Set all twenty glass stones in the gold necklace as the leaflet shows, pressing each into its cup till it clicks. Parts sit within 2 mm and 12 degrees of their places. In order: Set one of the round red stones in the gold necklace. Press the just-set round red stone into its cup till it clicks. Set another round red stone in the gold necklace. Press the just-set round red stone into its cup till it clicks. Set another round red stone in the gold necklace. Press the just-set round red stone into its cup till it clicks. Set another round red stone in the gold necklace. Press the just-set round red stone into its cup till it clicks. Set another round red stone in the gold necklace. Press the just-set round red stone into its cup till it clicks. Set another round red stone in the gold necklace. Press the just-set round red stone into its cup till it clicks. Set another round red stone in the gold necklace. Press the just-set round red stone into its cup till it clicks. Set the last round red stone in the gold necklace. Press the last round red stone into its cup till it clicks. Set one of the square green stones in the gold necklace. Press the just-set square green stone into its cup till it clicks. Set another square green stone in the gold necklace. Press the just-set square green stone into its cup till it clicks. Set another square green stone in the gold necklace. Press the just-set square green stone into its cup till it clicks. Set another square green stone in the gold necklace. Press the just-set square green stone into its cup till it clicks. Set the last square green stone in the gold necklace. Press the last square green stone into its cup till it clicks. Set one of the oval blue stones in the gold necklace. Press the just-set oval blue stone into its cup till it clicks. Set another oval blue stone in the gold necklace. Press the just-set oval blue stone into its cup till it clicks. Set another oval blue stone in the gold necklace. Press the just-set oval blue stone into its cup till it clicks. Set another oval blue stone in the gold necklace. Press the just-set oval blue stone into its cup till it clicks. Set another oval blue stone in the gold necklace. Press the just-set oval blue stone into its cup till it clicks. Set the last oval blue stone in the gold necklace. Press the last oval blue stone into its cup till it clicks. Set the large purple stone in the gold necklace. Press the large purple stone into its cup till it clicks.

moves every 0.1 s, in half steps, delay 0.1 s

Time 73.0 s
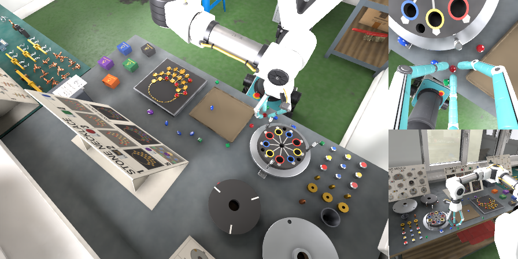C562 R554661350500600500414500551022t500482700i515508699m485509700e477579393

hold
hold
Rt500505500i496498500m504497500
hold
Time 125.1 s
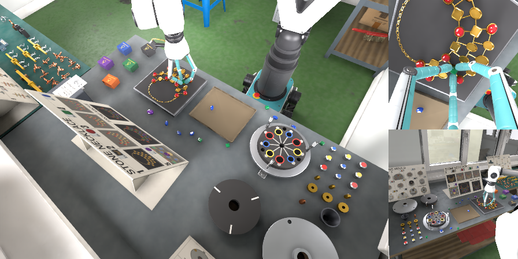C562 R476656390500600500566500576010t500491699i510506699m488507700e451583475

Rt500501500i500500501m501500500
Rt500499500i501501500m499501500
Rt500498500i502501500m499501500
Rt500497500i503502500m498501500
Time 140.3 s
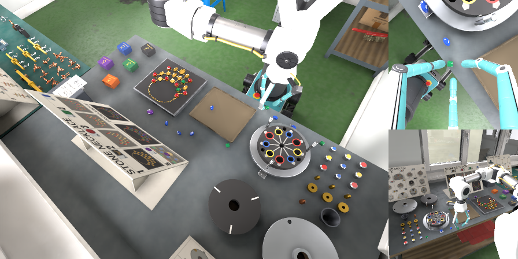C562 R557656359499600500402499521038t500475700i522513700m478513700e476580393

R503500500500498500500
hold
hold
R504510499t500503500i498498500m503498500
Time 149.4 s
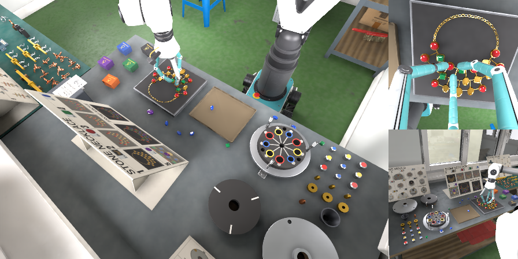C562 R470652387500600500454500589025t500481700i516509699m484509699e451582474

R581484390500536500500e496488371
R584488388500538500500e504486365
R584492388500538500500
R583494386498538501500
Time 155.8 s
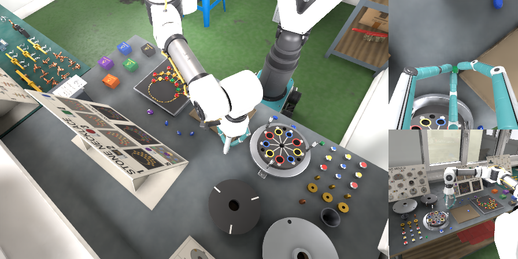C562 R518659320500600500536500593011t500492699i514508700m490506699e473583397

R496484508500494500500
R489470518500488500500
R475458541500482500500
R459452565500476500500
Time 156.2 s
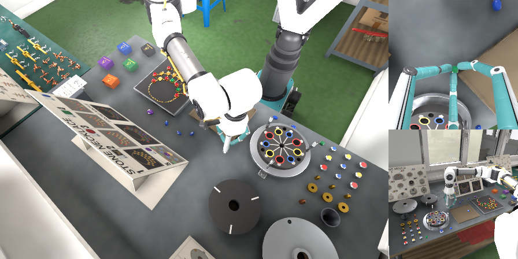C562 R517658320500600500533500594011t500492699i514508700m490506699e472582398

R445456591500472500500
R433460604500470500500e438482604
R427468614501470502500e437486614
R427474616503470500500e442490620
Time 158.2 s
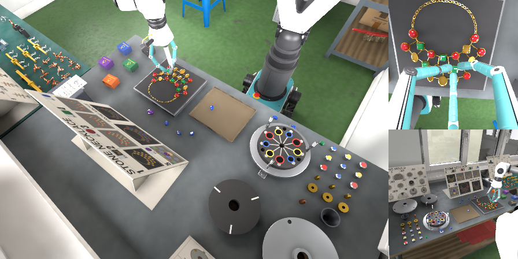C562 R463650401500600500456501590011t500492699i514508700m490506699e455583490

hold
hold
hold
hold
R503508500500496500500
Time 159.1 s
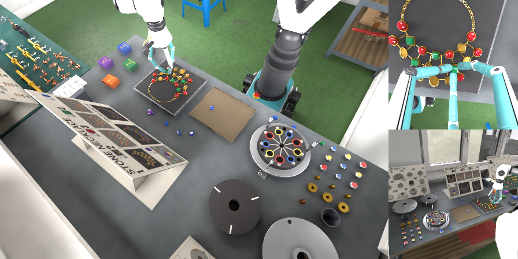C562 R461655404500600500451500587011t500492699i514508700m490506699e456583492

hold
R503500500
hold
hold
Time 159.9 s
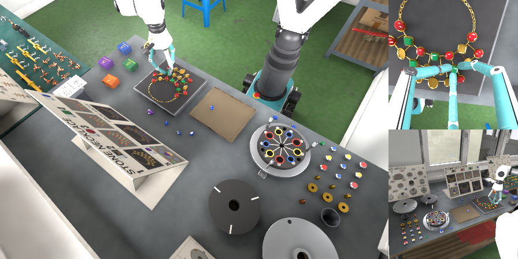C562 R461656404500600500451500587013t500491699i514508700m490506699e456584492

Rt500497500i502501500m498501500
Ri502501500
Rt500497500i500500499m499501500
Rt500497500i498499500
R503492500
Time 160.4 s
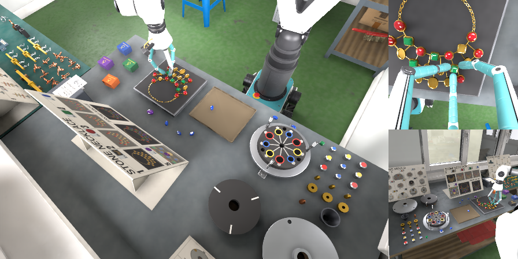C562 R461656404500600500451500587018t500487699i516509700m488507699e456584492

R503482500i498499500m499500500
R500476500
R498476501
R497482502
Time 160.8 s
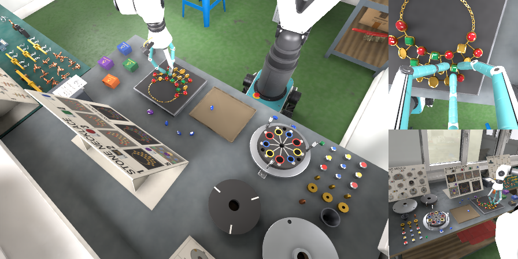C562 R461654404500600500451500587018t500485699i514508699m487507699e456584492

hold
hold
hold
hold
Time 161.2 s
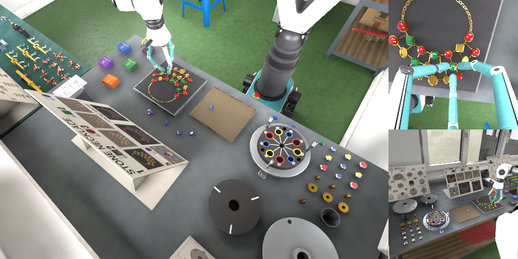C562 R460653404500600500451500587018t500485699i514508699m487507699e456583493

Rt500505500i496498500m504498500
R503498500
Rt500505500i496498500m504498500
Rt500505500i496497500m504498500
Rt500505500i496497500m504498500
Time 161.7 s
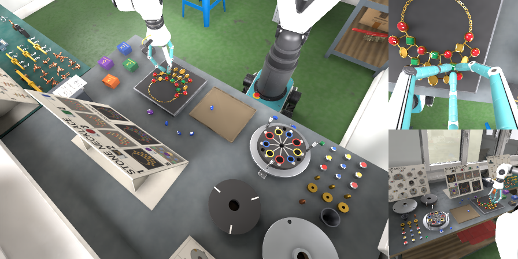C562 R460653404500600500451500587008t500491699i509506699m491505699e456583493

R503498500t500505500i496498500m504498500
Rt500504500i496498500m504498500
Ri496497500m504497500
R503498500t500505498i494496498m506496498
Rt500507498i493496497m507496497
R503500500i493496497
hold
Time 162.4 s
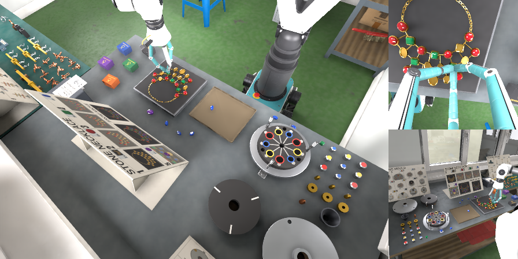C562 R460653404500600500451500587000t500496700i505504700m495504700e456583493

R503504500
R503510500
R503512500
hold
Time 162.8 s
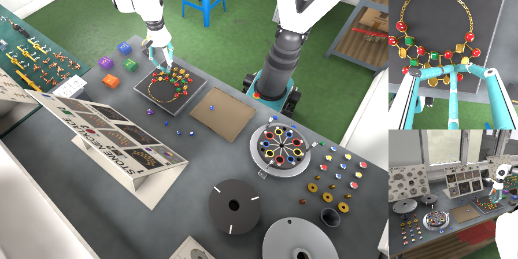C562 R460654404500600500451500587000t500496700i505504700m495504700e456584493

Rt500509496i490493495m510493495
hold
Rt500508497
Rm510493496
hold
R503496500500496500500t500506498i492494497m508494497
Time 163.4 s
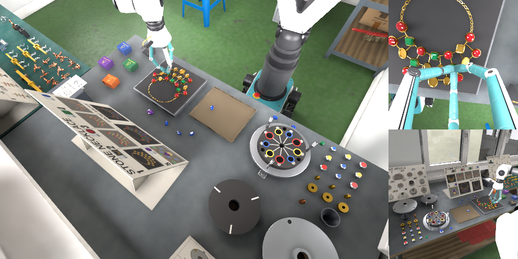C562 R460654404500600500451500587000t500497699i505504700m495504700e456584493

R507480500500492500500t500498499i500499498m500498498
R522458489500486500500t500488500i508504500m492503500
R544434475500482500500t500486500i511506500m489506500
R571424458500478500500e481478442
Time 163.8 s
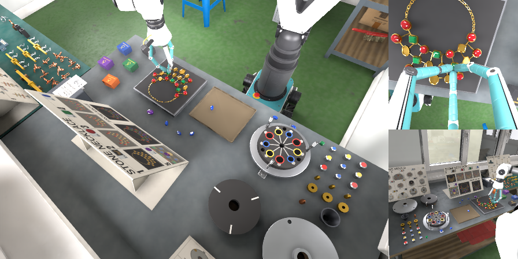C562 R462651403500600500447500585010t500488699i509506699m491505699e456583492

R594426445500476500500
R610436436501474502500
R618446430500474500500
R624456428502474499500
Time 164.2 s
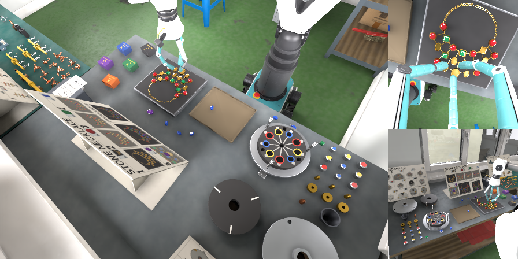C562 R475640394500600500436500577025t500481699i516510700m484510699e452580481

R624464425502476499500
R627470426502476499500e495470366
R627474426500474500500
R628478425499474498500
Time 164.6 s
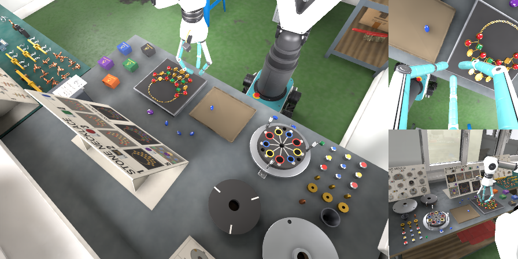C562 R494635383500600501426499568025t500481699i516510700m484510699e450576460

R628482425499474498500
R628486425499474498500
R628488425499474498500e541478360
R628492425500474500500
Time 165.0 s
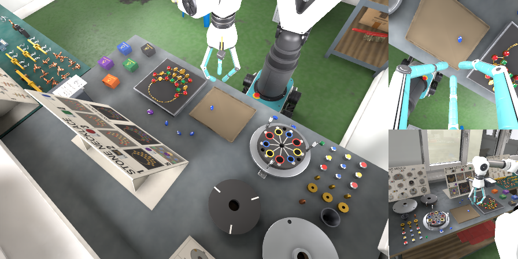C562 R514632371500600500418500557025t500481699i516510700m484510699e453571437

R628494425500474500500
R630498423500474500500
R630500423499474498500
R630502423497476500500e581492380
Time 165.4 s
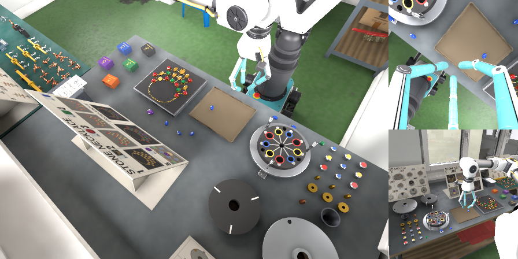C562 R534632359500600501410499544025t500481699i516510700m484510699e463568414

R628506425497476500500e587492388
R628508425497474500500
R628512425499474498500
R628516425499474498500
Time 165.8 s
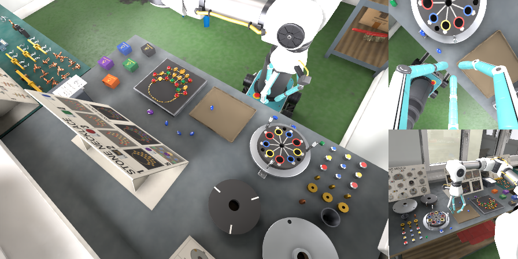C562 R554633347499600501405499532025t500481699i516510700m484510699e477566395

R627518426499474498500
R627522426497474500500
R625528427497474500500
R622538427497474500500
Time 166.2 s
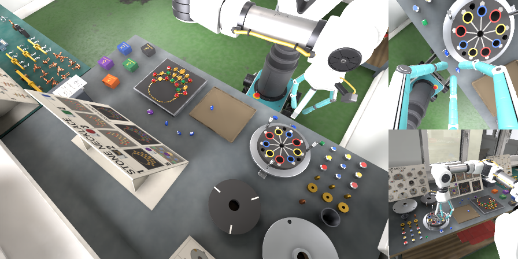C562 R573636335500600501402500518025t500481699i516510700m484510699e494567380

R619548429499474498500
R608562437499476498500
R589578449497476500500
R562584466497478500500
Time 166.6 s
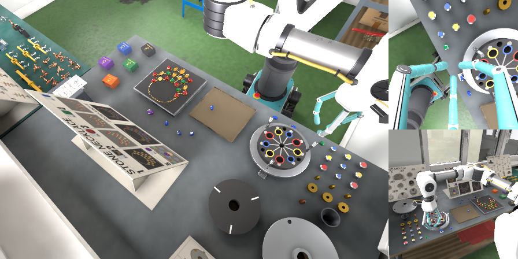C562 R591644324500600501400500504025t500481699i516510700m484510699e513572370

R536578481497480500500
R517558492497484500500
R506534498
hold
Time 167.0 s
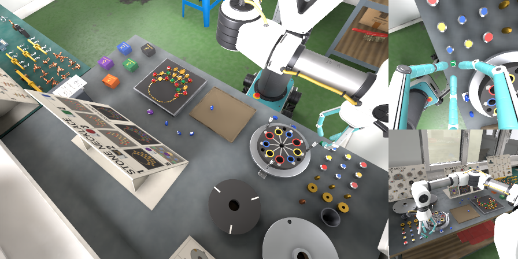C562 R597656321500600500400500494025t500481699i516510700m484510699e521579366

R501502502500498500500
hold
R501498502
hold
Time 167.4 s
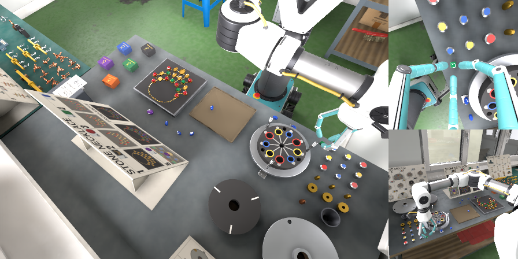C562 R597657321500600500400500492025t500481699i516510700m484510699e521580366

R503506500
R503518500
R502526499
R503528500
R503522500
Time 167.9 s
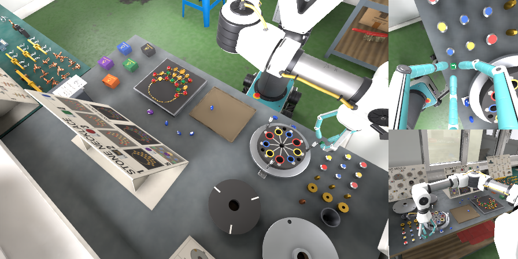C562 R598659321500600500400500492025t500481699i516510700m484510699e521581366

R501514502
hold
hold
hold
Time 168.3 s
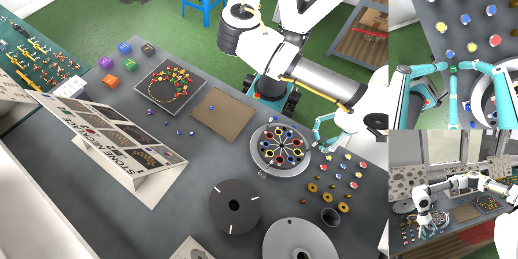C562 R598662321500600500400500492025t500481699i516509699m484510699e522582366

hold
Rt500502500i498499500m502499500
Rt500505500i496498500m504498500
hold
Rt500505500i496498500m504497500
Rt500505500i495498500m504497500
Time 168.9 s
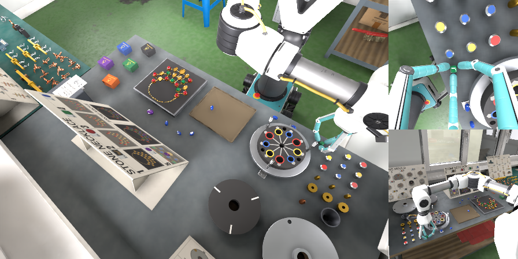C562 R597662321500600500400500492018t500486699i515508700m487508699e521582366

Rt500505500i495497500m504497500
Rt500505500m504498500
Rt500502499i495498498m503499499
Rt500505498i491495497m507496497
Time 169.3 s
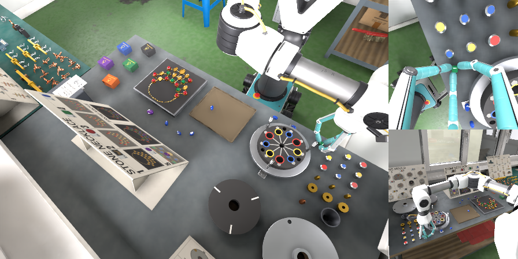C562 R597662320500600500400500492012t500491700i514508700m490506700e521582366

hold
hold
Rm506497497
hold
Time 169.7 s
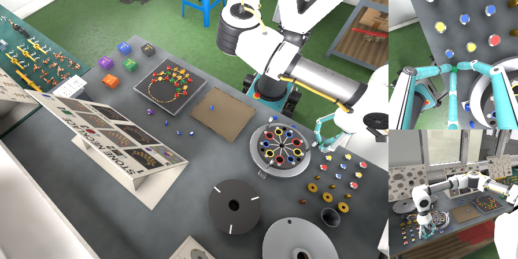C562 R597662321500600500400500492011t500491699i514508700m491505699e521582366

Rm506498498
R504498502
hold
hold
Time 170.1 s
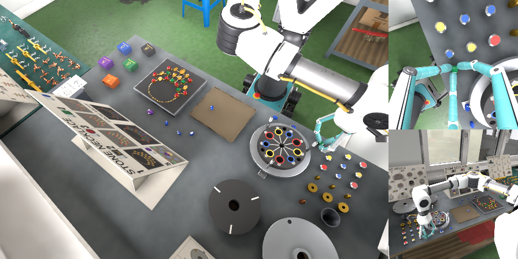C562 R598662321500600500400500492011t500491699i513508700m491505699e521582366

hold
R501498502
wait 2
R502496503t500503498i494495497m506499498
R504492505
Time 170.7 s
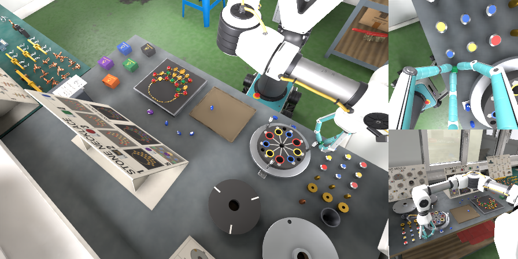C562 R598662321500600500400500492011t500491699i513508700m490505699e522582366

R505488504t500503499i495495498
R504484502t500503500i494496498m505499499
Ri494497498
R501492502t500503499m504499499
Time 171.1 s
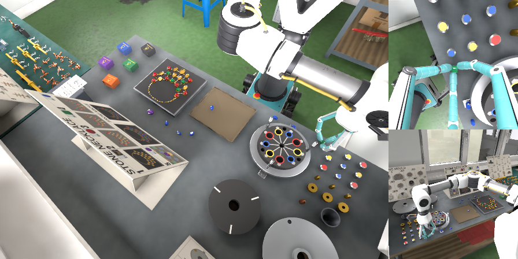C562 R598660321500600500400500492011t500490699i514507700m491505699e522582366

R501496502i495497498
Ri495496498
hold
Rt500502499
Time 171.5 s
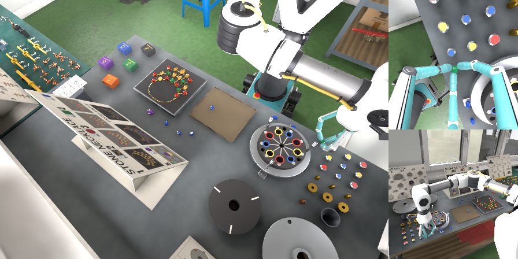C562 R598660321500600500400500492011t500491699i514508700m491506699e522581366

R501496502
R501480502500498500500i495497498
R498460504500496500500
R483434510500494500500
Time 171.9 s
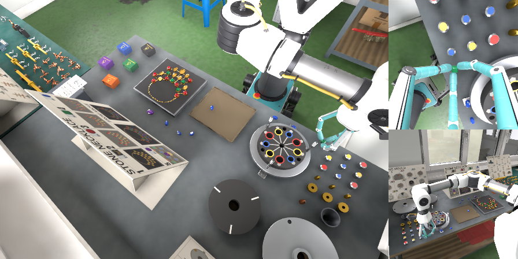C562 R598658321500600500400500492011t500490699i514508699m491506699e522581366

R464416522500494500500
R433410537500492500500
R408418551500492500500
R391430561500492500500
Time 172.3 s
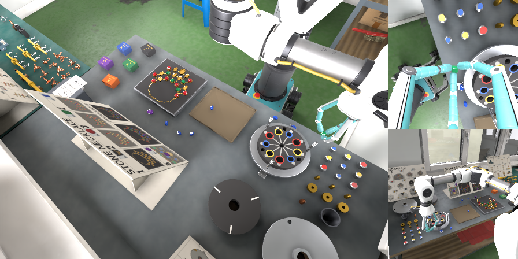C562 R592646324500600500401500488011t500490699i514508699m491506699e516575368

R380442567500492500500
R376452567501492502500e381476571
R372462570501490502500e382482580
R372468570503490500500
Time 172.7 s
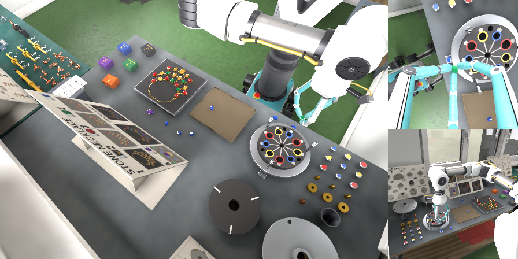C562 R573638334500600499401500484011t500490699i514508699m491506699e498570377

R372474573503492500500
R372478573503492500500
R372482573501492502500
R371486571501492502500
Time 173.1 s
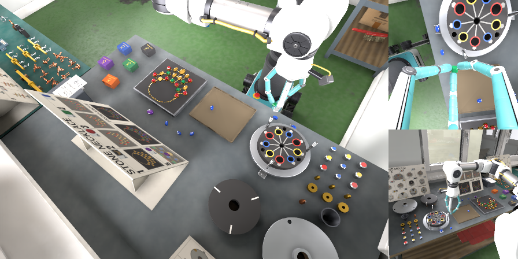C562 R552634345501600500402501479011t500490699i514508699m491506699e480569391

R371488571501492502500
R371490571501492502500e419512625
R371492571501490502500e426510632
R372496573501490502500e434512636
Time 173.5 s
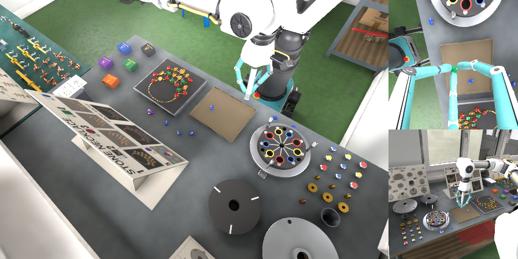C562 R531632356501600499403500475011t500490699i514508699m491506699e465571410

R372498573501490502500e442518640
R370502574501492502500e452522643
R371504571501492502500e460524644
R371506571501492502500e471524641
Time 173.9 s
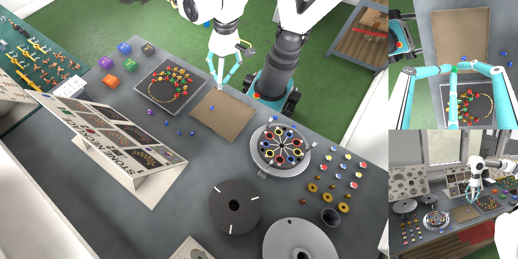C562 R510632367500600499405500470011t500490699i514508699m491506699e455573431

R371508571501492502500e479524640
R371512571501492502500e487524640
R372516573501492502500e495526631
R372522573501490502500e503522625
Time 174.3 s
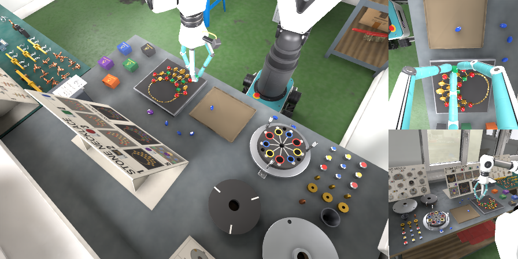C562 R490634378500600499406500466011t500490699i514508699m491506699e450576453

R374526571501490502500
R375532570501492502500
R378540568501492502500
R387552562501492502500
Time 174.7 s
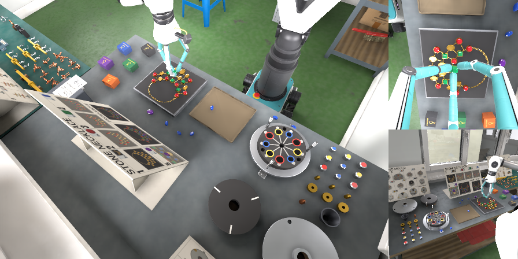C562 R469638388500600500408500461011t500490699i514508699m491506699e451579473

R402560556501492502500
R431562541501492502500
R456556525
R480540513
